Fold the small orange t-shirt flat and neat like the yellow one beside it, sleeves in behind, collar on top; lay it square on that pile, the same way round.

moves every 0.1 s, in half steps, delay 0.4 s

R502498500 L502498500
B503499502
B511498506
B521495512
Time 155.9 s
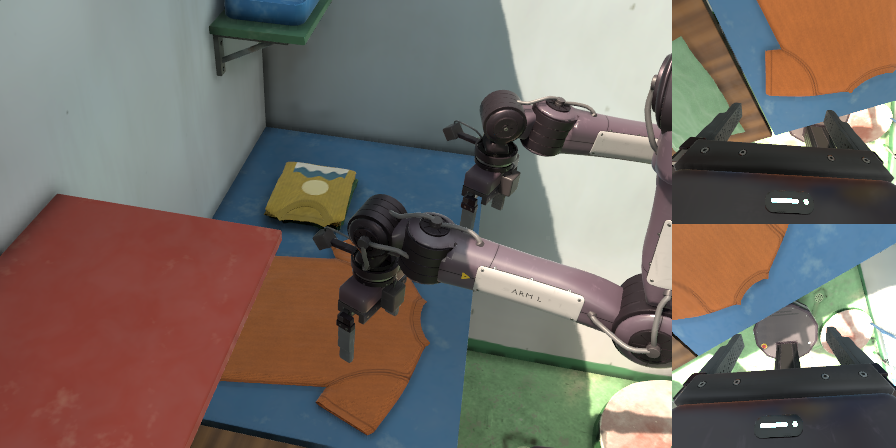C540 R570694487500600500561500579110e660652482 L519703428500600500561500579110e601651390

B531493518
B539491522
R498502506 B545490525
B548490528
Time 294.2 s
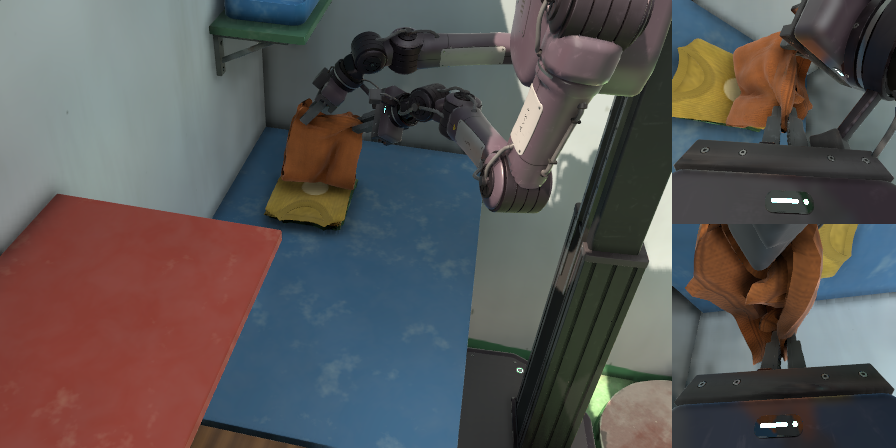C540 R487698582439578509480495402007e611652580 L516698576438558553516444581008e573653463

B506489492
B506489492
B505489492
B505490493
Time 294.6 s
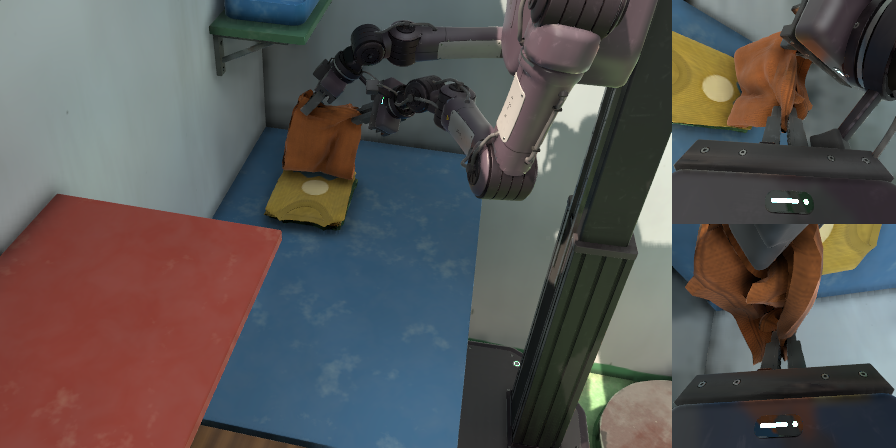C540 R487699593439578511477495403007e612652588 L516699586440558555519444580008e569653472

B505492494
B504493495
B504493495
B503494496
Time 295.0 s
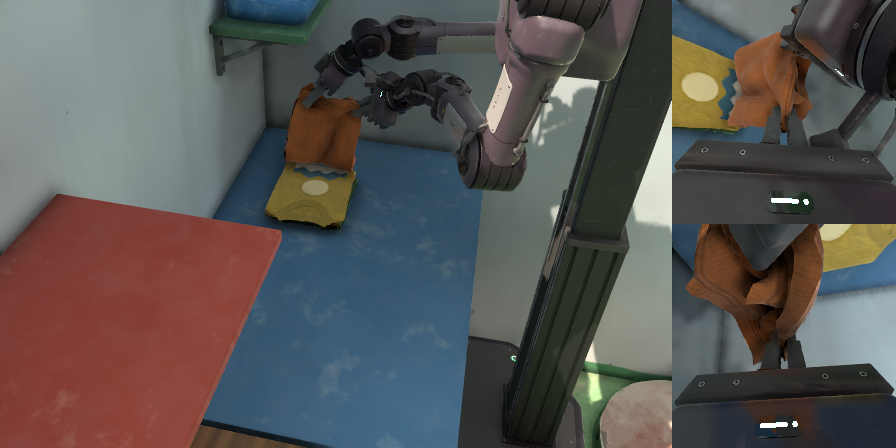C540 R488699600439578512475495403007e612652592 L516699593441558556521444580008e567653477

B503495496
B502496497
B502497498
hold
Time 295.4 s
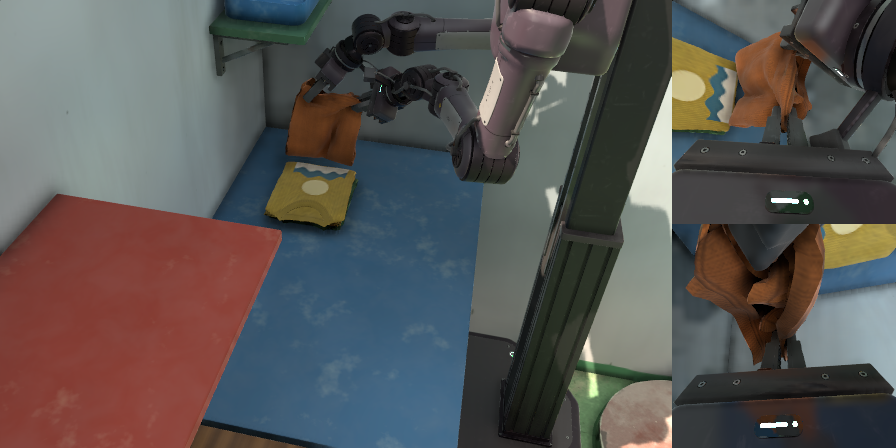C540 R488699607439578513473495404007e612652596 L516698598442558557522444579008e565653482

B500499499
hold
hold
hold
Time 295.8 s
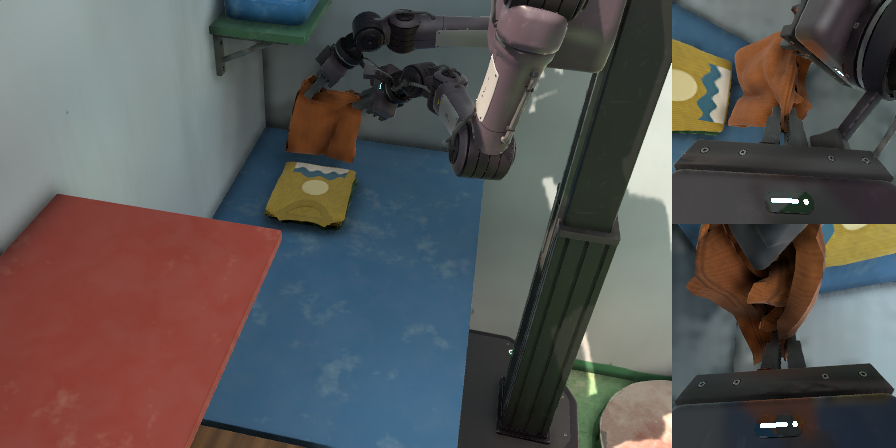C540 R488699610440578514472495404007e612652597 L517699601443558558523444579008e564653484

hold
hold
R502498498500500500500
hold
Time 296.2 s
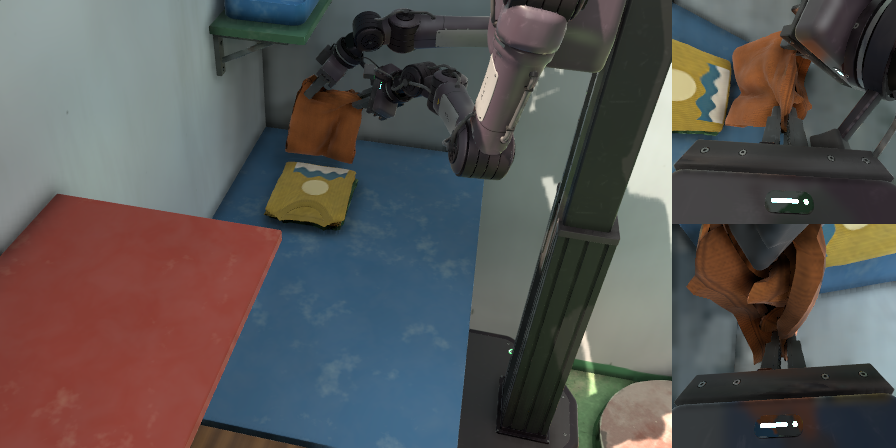C540 R489699610440578514472495404007e612652598 L517699601443558558523444579008e564653484

hold
hold
hold
hold
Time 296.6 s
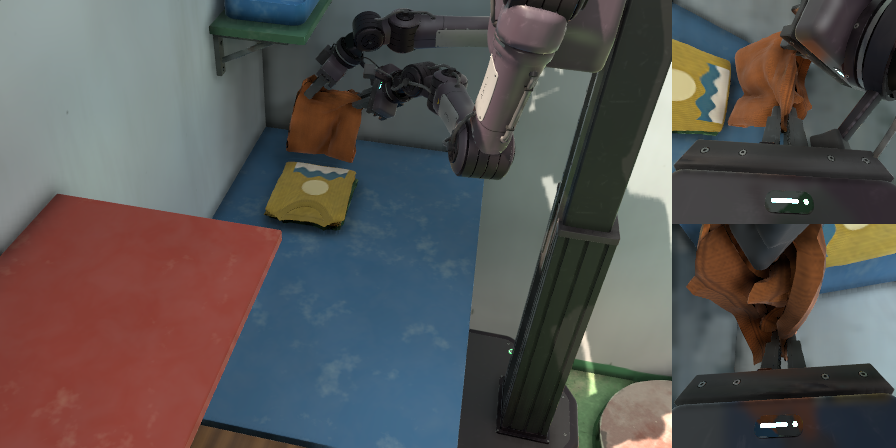C540 R489699610440579514472495404007e612652597 L517699601443558558523444579008e564653484

hold
hold
hold
R500504498 L502500498
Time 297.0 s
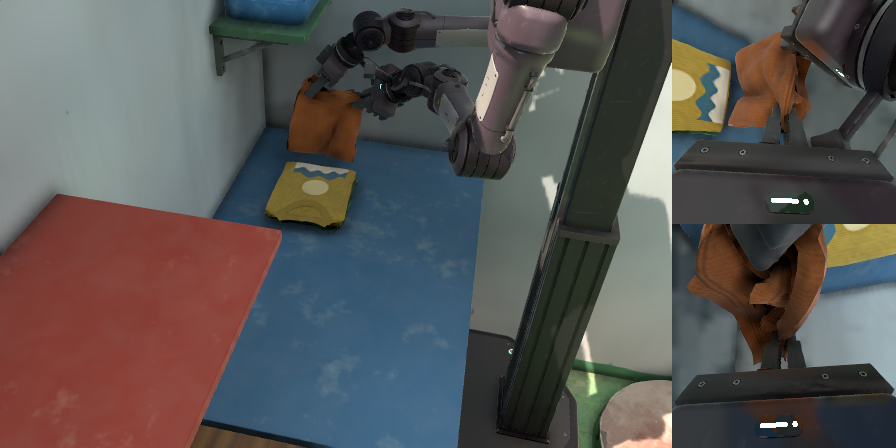C540 R489699610440579514472495404007e612652597 L517699601443558558523444579008e564653484

R500510500500502498500e493498514 L500502498500502500500
R500516500e491496520 L500506500500504498500
R500524502500502496500e489498518 L500508500500504498500
R500526502498504494500e485498515 L498508500500506498500
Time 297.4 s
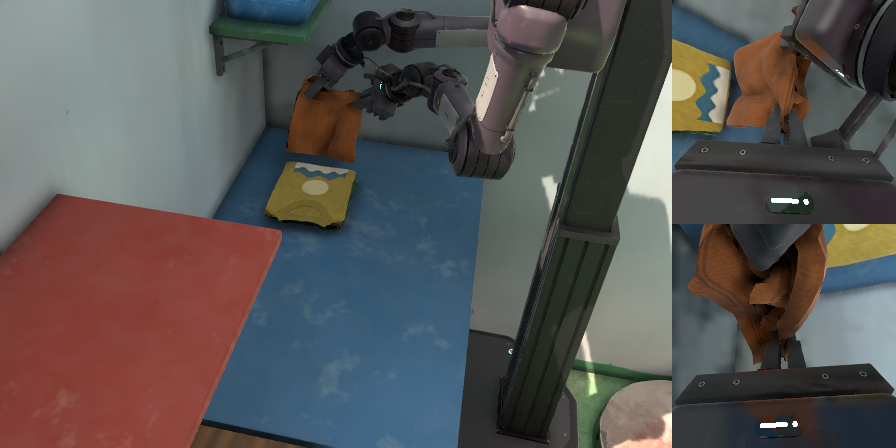C540 R489699610440579514472495404007e612652597 L517699601443558558523444579008e564653484

R500524502498504494500e482498513 L498508500500506498500
R498520502500502494500e484498513 L498506498500504498500
R498516500500502496500e482500513 L498506496500502498500
R498508496500500496500 L498502494
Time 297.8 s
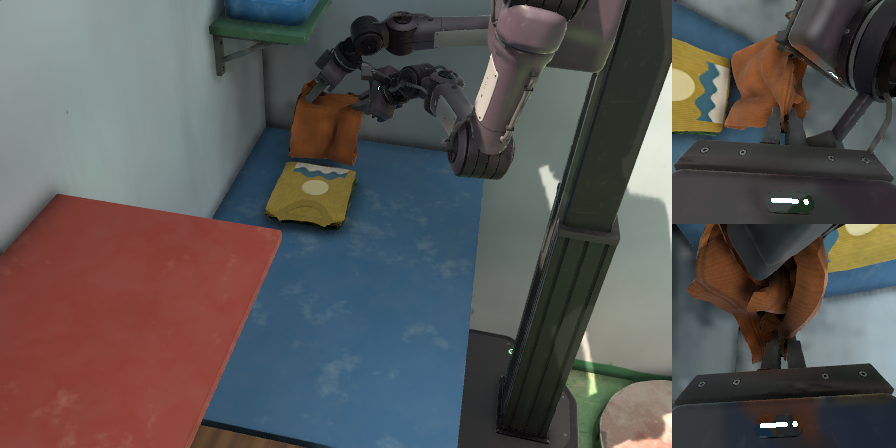C540 R489703610442580514471496404007e611651601 L516700602445559559524444579008e563653484

R498502490500498494500 L498500490498500498500
R495500480502498494500 L497500484498498498500
R493502474502496494500 L497500478498496498500
R493502472502494494500 L497500476
